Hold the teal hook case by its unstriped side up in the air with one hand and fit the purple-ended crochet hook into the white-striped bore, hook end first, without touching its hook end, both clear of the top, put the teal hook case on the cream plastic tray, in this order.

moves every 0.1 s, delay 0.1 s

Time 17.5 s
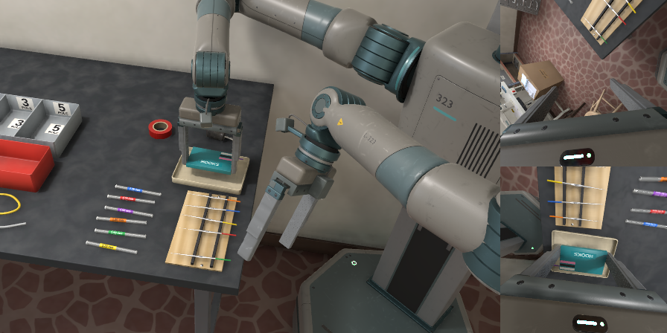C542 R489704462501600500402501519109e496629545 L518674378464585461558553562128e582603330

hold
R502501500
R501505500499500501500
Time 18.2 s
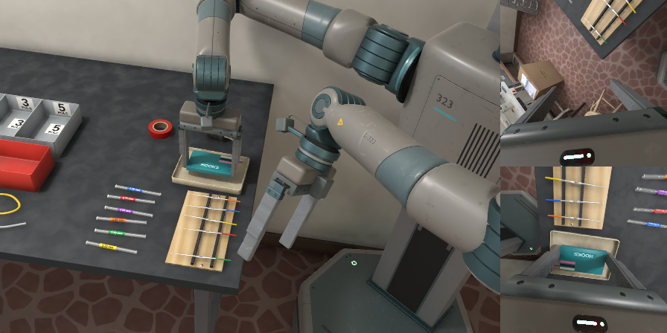C542 R489708462500600500402500519109e496629546 L518674378464585461558553562128e582603330

R501509500
R501505500
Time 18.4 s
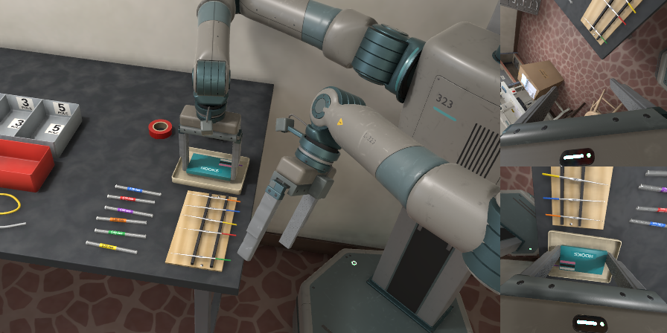C542 R489710462500600500402500519109e496630546 L518674378464585461558553562128e582603330

hold
R501500500
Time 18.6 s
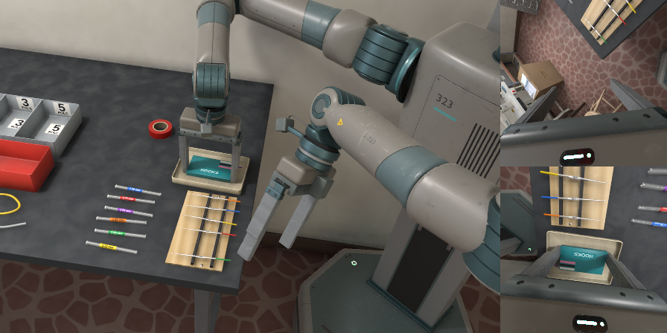C542 R489712462500600500402500519109e496630545 L518674378464585461558553562128e582603330

hold
R501499500500500501500
hold
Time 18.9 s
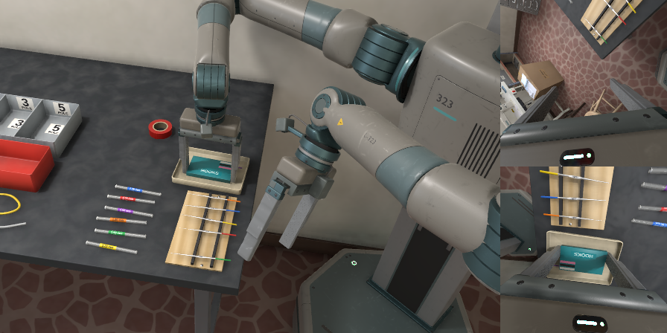C542 R489712462500600500402500519109e496630545 L518674377464585461558553562128e582603330

hold
hold
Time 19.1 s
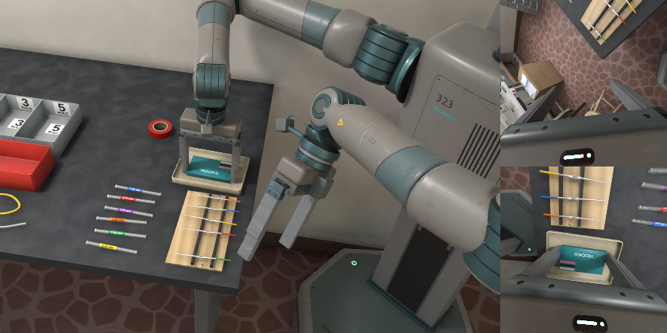C542 R489712462500600500402500519109e496630545 L518674377464585461558553562128e582603330

R501499500500500500510
hold
hold
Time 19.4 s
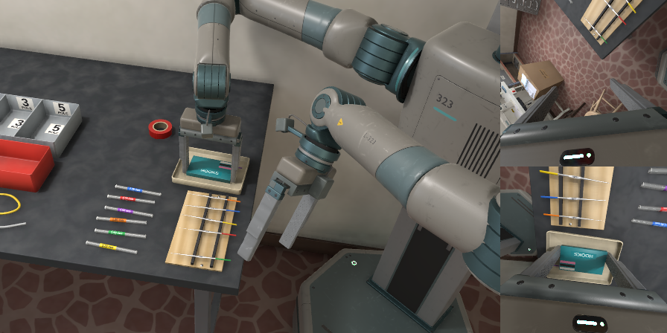C542 R489712462500600500402500519119e496630545 L518674377464585461558553562128e582603330

hold
R501496499
R501491500
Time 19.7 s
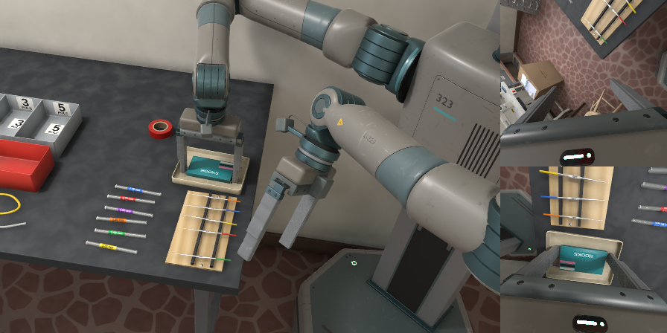C542 R489712462500600500402500519119e496630545 L518674378464585461558553562128e582603330

R500481499
R499469498
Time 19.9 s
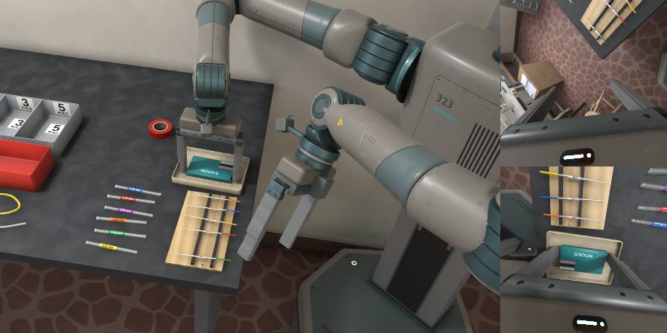C542 R489711462500600500402500519119e496630545 L518674378464585461558553562128e582603330

R496457495500500500504
R492448491
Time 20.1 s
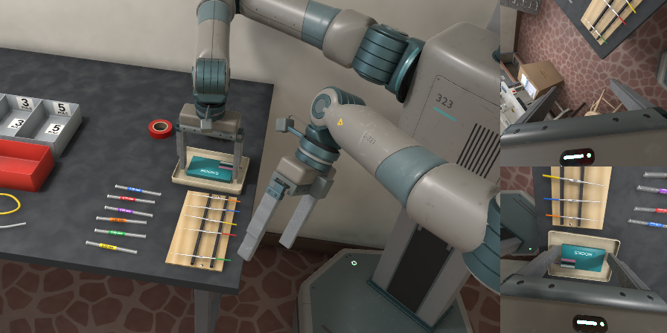C542 R489707462500600500402500519119e496630546 L518674378464585461558553562128e582603330

R488444488500500500508
R485443486
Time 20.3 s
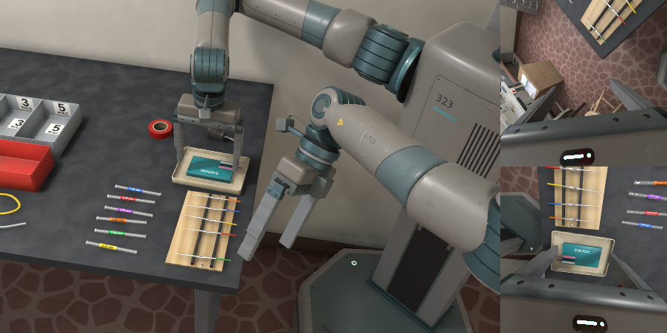C542 R488699461500600500402500519123e496628545 L518674378464585461558553562128e582603330

R486449486
R489460489
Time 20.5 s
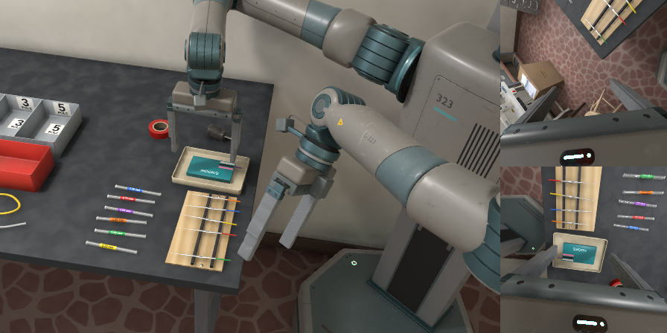C542 R485690458500600499402500519127e494625543 L518674377464585461558553562128e582603330

R493473492
hold
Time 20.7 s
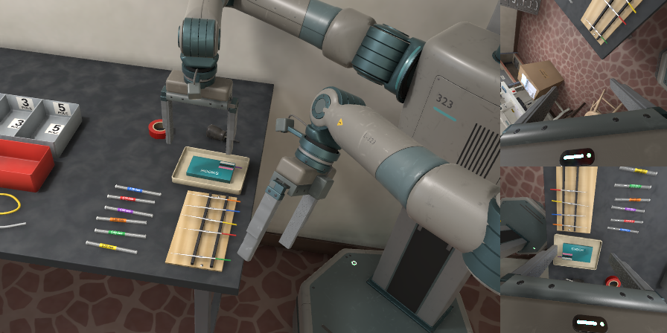C542 R483683456500600499402500519127e493623540 L518674377464585461558553562128e582603330

hold
R501498500
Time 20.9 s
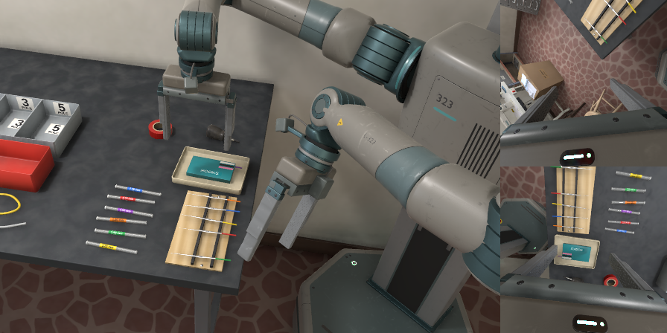C542 R482680455500600500402500519127e492621539 L518674377464585461558553562128e582603330

hold
hold
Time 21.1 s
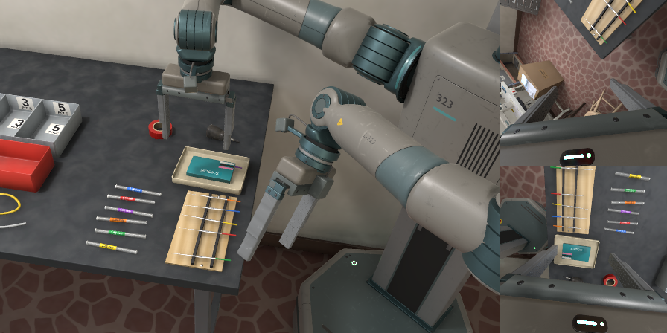C542 R482679455500600500402500519127e492621539 L518674378464585461558553562128e582603330

hold
hold
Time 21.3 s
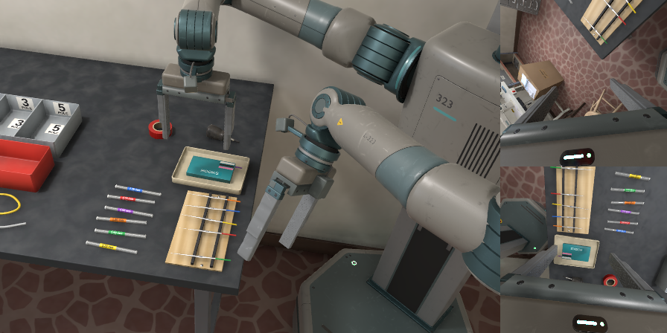C542 R482679455500600500402500519127e492621539 L518674378464585461558553562128e582603330

hold
hold
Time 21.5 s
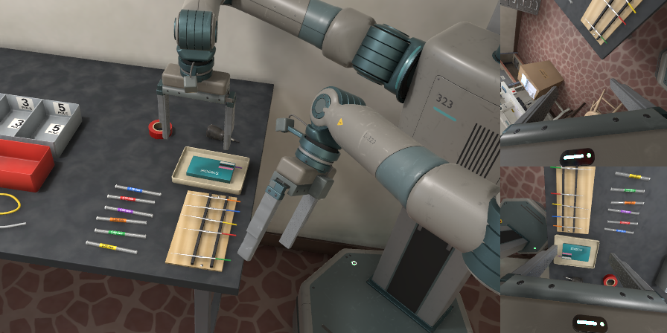C542 R482679455500600500402500519127e492621539 L518674378464585461558553562128e582603330

hold
hold
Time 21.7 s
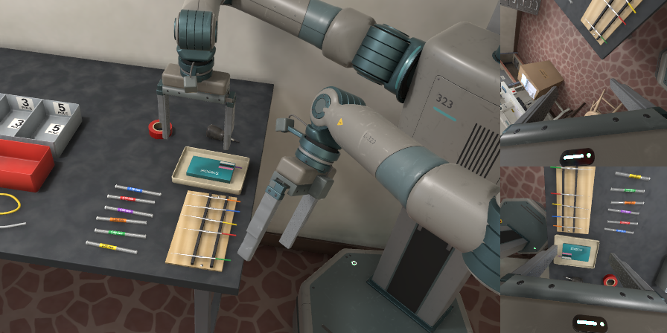C542 R482680455500600500402500519127e492621539 L518674378464585461558553562128e582603330

done
